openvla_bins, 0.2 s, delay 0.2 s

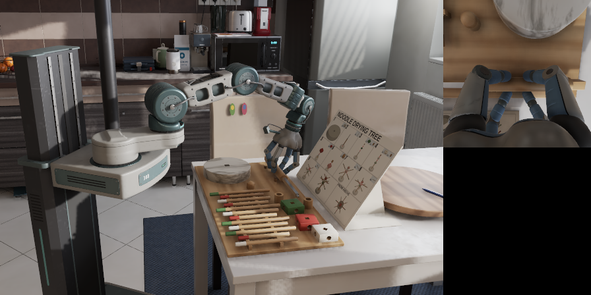R 214 79 1699, -30 92 27, 52 -8 85, 39, tips 0 -29 156, 30 0 156, 0 29 156, -29 0 157. Base. Camera 1439, 1 -94 -34

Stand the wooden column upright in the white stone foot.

128 122 126 128 128 128 39 128 128 128 128 128 128 128 128 128 128 128 128 128 128 128
